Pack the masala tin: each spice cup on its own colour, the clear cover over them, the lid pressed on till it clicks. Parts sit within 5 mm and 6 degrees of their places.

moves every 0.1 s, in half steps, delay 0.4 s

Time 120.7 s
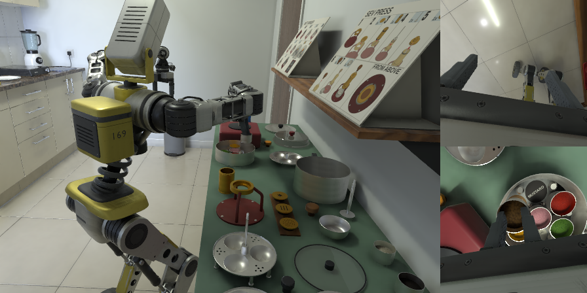C520 R534609570525596489460500409024e528554504 L430578617500600500578500437110e365535590

R500532500
R500524500
hold
R500504500
hold
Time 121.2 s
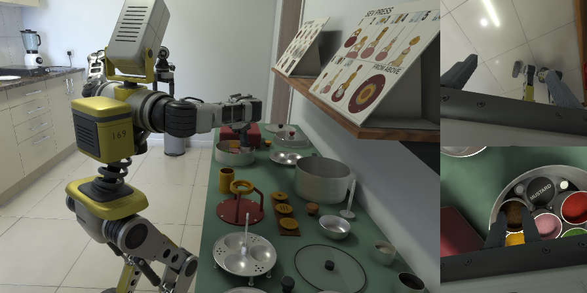C520 R534623570525596489459500409024e528561504 L430578617500600500578500437110e365535590

R500500500500500498490
R500498500
hold
hold
hold
hold
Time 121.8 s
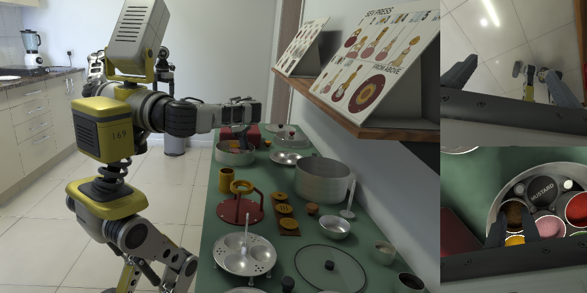C520 R534626570525596489460500409016e528563505 L430578617500600500578500437110e365535590

R500486500
R500470500
R500450500
R502440496498498500500
R513442481496494494500
R523452462495488486500
R536456445492482479500
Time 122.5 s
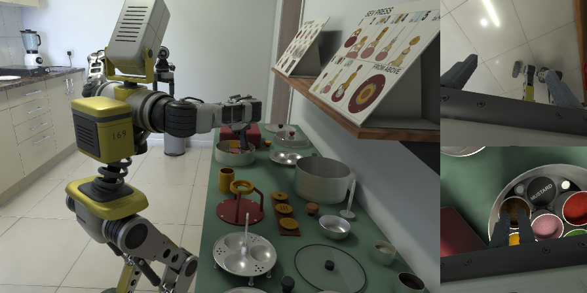C520 R534622570526596489460500409014e528561505 L430578617500600500578500437110e365535590

R541456437490478473500
R539456437492476471500
R538458441494476472500
R538460441494478470500
R538462443494478470500
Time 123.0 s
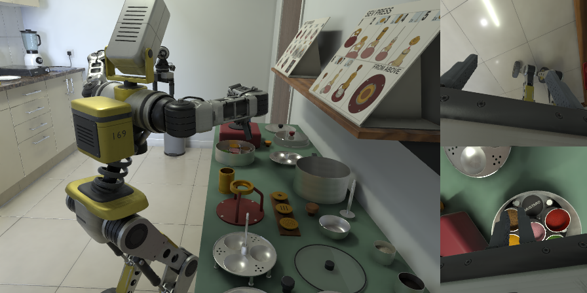C520 R538608562535593488468500405014e533553498 L430578617500600500578500437110e365535590

R538460443496476470500
R538458443498476470500
R539456439498478472500
R537456439500480474500
R530466452501486482500
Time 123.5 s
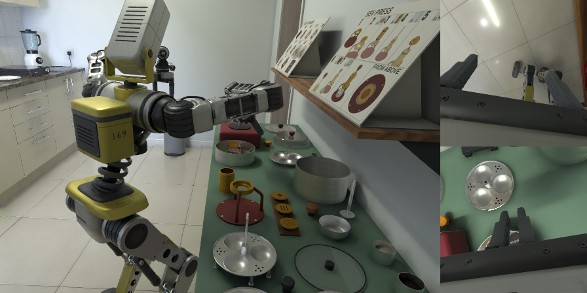C520 R549597546561579494489501401014e542545483 L430578617500600500578500437110e365535590

R520478468499492490500
R509488487500496494500
R502498496
hold
hold
